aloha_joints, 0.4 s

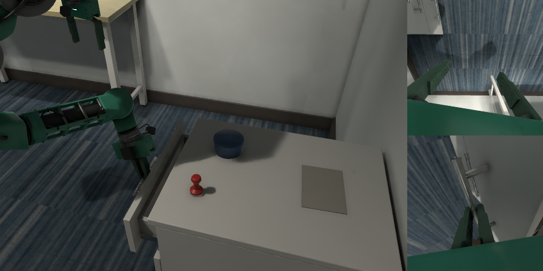R joints 14 -53 15 116 127 97 -51, 128 -367 22, -12 -38 -92, 23 -91 35, 12. L joints -37 -38 94 59 66 -155 103, 329 -13 306, 0 0 -100, 0 100 0, 104. Torso joints 177. Base. Camera -423 -881 785, 67 39 -63, 50 -87 0
[-0.649, -0.655, 1.640, 1.029, 1.151, -2.702, 1.800, 1.00, 0.246, -0.923, 0.264, 2.024, 2.211, 1.687, -0.889, 0.11, 0.177, 0.000, 0.000, 0.000]

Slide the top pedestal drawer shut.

[-0.650, -0.652, 1.641, 1.025, 1.152, -2.703, 1.801, 1.00, 0.457, -0.847, 0.280, 1.967, 2.215, 1.586, -1.034, 0.09, 0.177, 0.000, 0.000, 0.000]
